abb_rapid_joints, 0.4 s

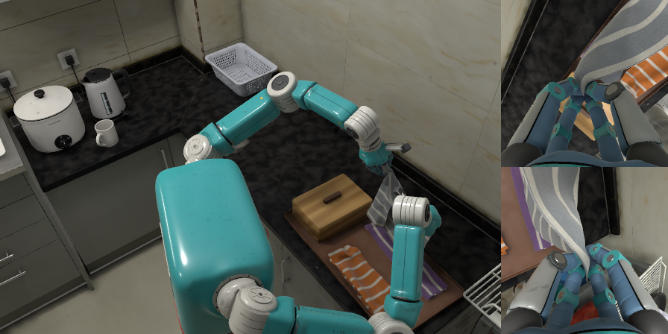R joints 69 37 -20 102 55 -102 90, 574 -160 286, 56 28 -78, 71 -65 27, 0, tips 0 -3 123, 8 0 125, 0 8 128, -5 0 127. L joints 118 35 -77 80 -86 89 -12, 533 30 326, 40 1 -92, 10 -99 4, 0, tips 0 6 123, 5 0 121, 0 -6 125, -4 0 126. Torso joints 331. Base. Camera -28 -786 1259, 15 71 -69, 96 -27 -7
T_ROB_R: MoveAbsJ [69.4,36.7,-19.8,102.1,55.2,-102.2,90.2], vmax, fine, tool0;
T_ROB_R: g_MoveTo 0.0;
T_ROB_R: Set_thumb [0.0,-3.4,123.0];
T_ROB_R: Set_index [7.6,0.0,124.9];
T_ROB_R: Set_middle [0.0,8.1,128.2];
T_ROB_R: Set_ring [-4.6,0.0,127.3];
T_ROB_L: MoveAbsJ [118.2,34.6,-77.1,80.1,-86.5,89.1,-12.4], vmax, fine, tool0;
T_ROB_L: g_MoveTo 0.0;
T_ROB_L: Set_thumb [0.0,5.9,123.3];
T_ROB_L: Set_index [4.8,0.0,121.3];
T_ROB_L: Set_middle [0.0,-5.5,124.7];
T_ROB_L: Set_ring [-4.5,0.0,126.4];
Set_torso [330.7];
Set_base [0.0,0.0,0.0];

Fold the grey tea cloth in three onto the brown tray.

T_ROB_R: MoveAbsJ [73.4,39.9,-24.8,98.4,61.0,-101.6,83.4], vmax, fine, tool0;
T_ROB_R: Set_thumb [0.0,30.3,90.3];
T_ROB_R: Set_index [-37.4,0.0,71.3];
T_ROB_R: Set_middle [0.0,-45.2,65.4];
T_ROB_R: Set_ring [48.8,0.0,65.1];
T_ROB_L: MoveAbsJ [115.9,35.6,-77.9,84.1,-88.1,87.2,-17.5], vmax, fine, tool0;
T_ROB_L: Set_thumb [0.0,-28.3,91.6];
T_ROB_L: Set_index [-35.3,0.0,75.3];
T_ROB_L: Set_middle [0.0,37.8,69.9];
T_ROB_L: Set_ring [42.8,0.0,68.3];
